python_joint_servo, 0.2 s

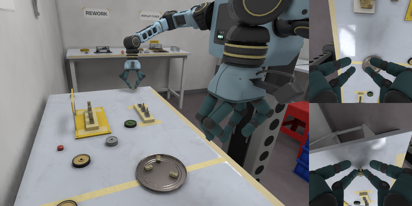R joints 47 87 -70 111 92 -61 -146, 388 -359 28, 6 23 -97, -97 23 0, 34, tips 19 -25 110, 19 25 110, -19 13 132, -19 -13 132. L joints 119 78 -121 115 -86 85 37, 412 346 155, 0 0 -100, 100 3 0, 34, tips 19 25 110, 19 -25 109, -19 -20 131, -19 20 131. Torso joints 685. Base. Camera 647 564 343, -36 -85 -40, -93 37 4
right.servo_j([0.829, 1.520, -1.227, 1.943, 1.598, -1.067, -2.552])
right.gripper.move(0.034)
right.move_thumb(0.019, -0.025, 0.110)
right.move_index(0.019, 0.025, 0.110)
right.move_middle(-0.019, 0.013, 0.132)
right.move_ring(-0.019, -0.013, 0.132)
left.servo_j([2.070, 1.364, -2.105, 2.012, -1.501, 1.490, 0.646])
left.gripper.move(0.034)
left.move_thumb(0.019, 0.025, 0.110)
left.move_index(0.019, -0.025, 0.109)
left.move_middle(-0.019, -0.020, 0.131)
left.move_ring(-0.019, 0.020, 0.131)
torso.move(0.685)
base.move(0.000, 0.000, 0.000)

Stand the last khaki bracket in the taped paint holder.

right.servo_j([0.901, 1.415, -1.161, 1.871, 1.581, -1.179, -2.554])
right.move_middle(-0.019, 0.004, 0.128)
right.move_ring(-0.019, -0.004, 0.128)
left.servo_j([2.069, 1.362, -2.105, 2.010, -1.500, 1.489, 0.645])
left.move_middle(-0.019, -0.019, 0.131)
left.move_ring(-0.019, 0.019, 0.131)
